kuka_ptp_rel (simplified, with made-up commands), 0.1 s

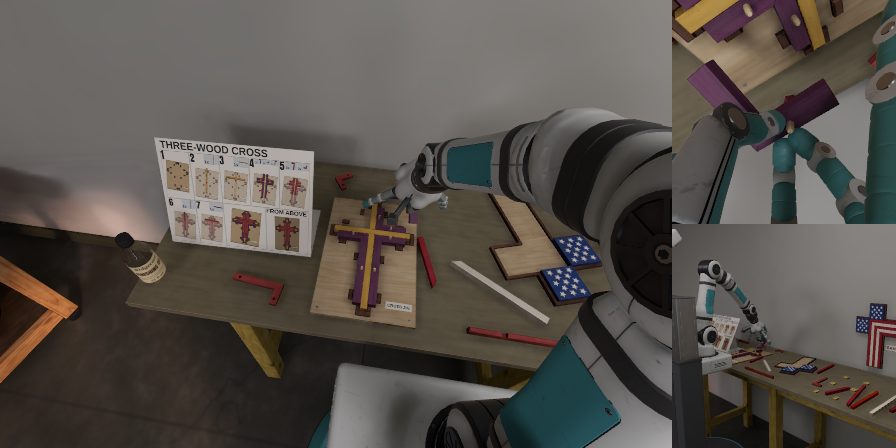R joints -12 4 128 0 15 4, 572 112 125, 52 11 -85, 84 11 53, 8, tips 0 -12 146, 97 -31 142, 6 9 146, -7 10 145, -89 -29 145. Torso joints 527. Base. Camera 15 199 705, 60 9 -80, 15 -99 0

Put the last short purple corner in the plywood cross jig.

PTP_REL {A1 -0.68, A2 0.74, A3 -1.58, A4 -0.69, A5 2.77, A6 7.68}
GRIP(0.0)
